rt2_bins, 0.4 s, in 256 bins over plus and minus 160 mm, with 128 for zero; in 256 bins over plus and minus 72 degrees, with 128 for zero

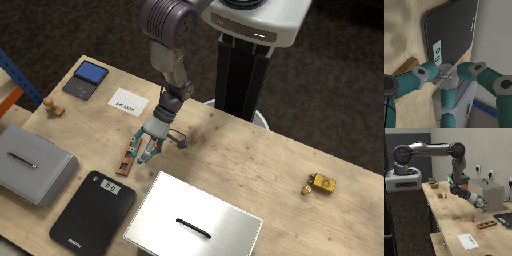R 532 -84 106, 83 -15 -53, 40 -50 77, 22, tips 0 -18 123, 14 8 122, -15 9 123. Camera 731 205 875, -40 -23 -89, -45 89 -3

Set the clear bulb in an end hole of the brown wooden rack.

0 143 90 111 161 117 98 240 128 128 128 129 127 129 128 128 128
